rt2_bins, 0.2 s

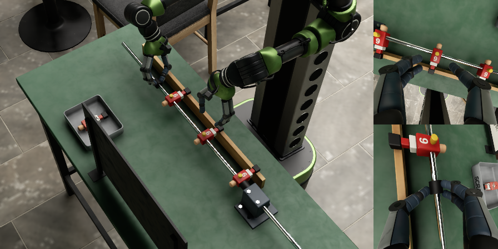R 438 -85 66, 33 54 -77, 92 0 39, 20, tips 0 -19 145, 12 18 146, -12 19 146. L 402 193 160, 33 9 -94, 27 -96 0, 52, tips 0 35 146, 12 -34 147, -12 -34 147. Base. Camera 997 988 1530, -31 -48 -82, -85 53 1

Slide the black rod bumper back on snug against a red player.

0 126 150 128 127 129 129 244 128 128 128 128 128 128 128 128 128 128 128 128 128 128 128 148 128 128 128 128 128 128 128 128 128 128 128 128
